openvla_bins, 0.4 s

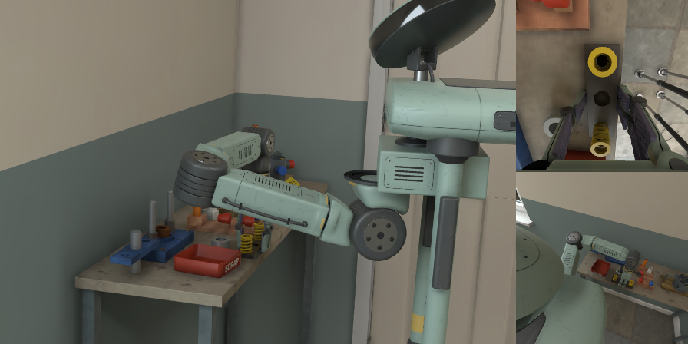R -12 168 2085, -4 98 20, 97 9 -24, 50. Base. Camera 600, 4 -98 -20

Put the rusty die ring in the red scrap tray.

127 118 125 128 128 128 127 128 128 128
